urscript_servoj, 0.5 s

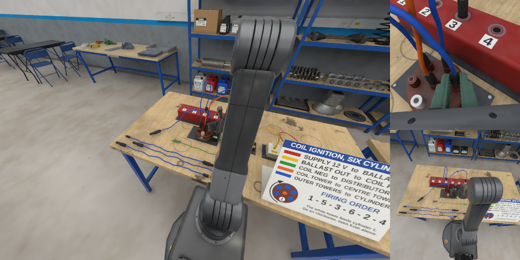R joints -7 31 107 96 24 -119, 520 158 99, 59 49 -65, 64 -77 1, 13. Torso joints 453. Base. Head 22 44. Camera -93 31 658, 67 26 -70, 37 -93 0
servoj([-0.1271, 0.5350, 1.8729, 1.6773, 0.4228, -2.0847])
rq_move(224)
set_torso([0.453])
set_base([0.000, 0.000, 0.0000])
set_head([0.3770, 0.7720])

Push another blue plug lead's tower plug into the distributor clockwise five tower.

servoj([-0.1081, 0.5913, 1.8802, 1.7829, 0.4421, -2.2190])
rq_move(255)
set_base([0.000, 0.000, 0.0002])
